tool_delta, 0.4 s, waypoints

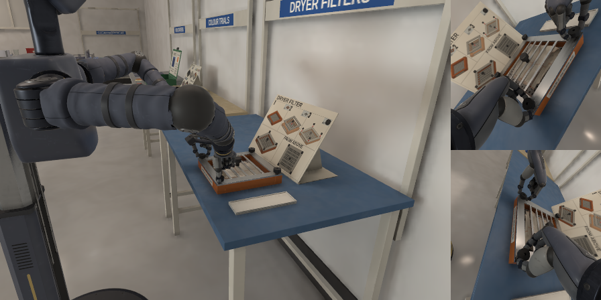R -18 467 953, 0 100 0, 5 0 100, 12, tips 18 28 124, 15 66 125, 6 45 63, -10 43 55, -22 42 51. L -97 467 1171, 0 100 1, -99 0 12, 13, tips 15 -28 124, 15 -67 125, 6 -45 63, -10 -43 56, -22 -42 51. Base. Camera 1388, 0 36 93, 100 0 0

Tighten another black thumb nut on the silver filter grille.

R502500500500500541488t502528489i505474489m500500500r500500500l500500500 L502501501500501541487t503481494i504522493m500500501r500500500l500500500 B500500500
